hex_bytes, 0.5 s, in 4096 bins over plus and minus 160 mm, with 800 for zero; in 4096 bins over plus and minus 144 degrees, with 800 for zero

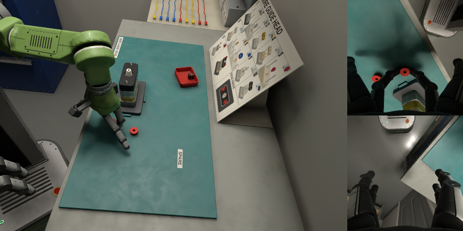R -270 389 112, 0 100 0, 80 0 60, 126, tips 18 -74 147, 18 74 147, -18 74 147, -18 -74 147. L -140 551 404, -1 100 0, -77 0 64, 126, tips 19 101 130, 18 -104 128, -18 -18 148, -18 18 148. Base. Camera 580, 8 77 64, 99 -11 0

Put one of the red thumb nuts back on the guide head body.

8008008008008008000008008008008008008008008008008008008007E27FA6868007FF7B10008007E780E8008008008008347F48007D27F5800800800
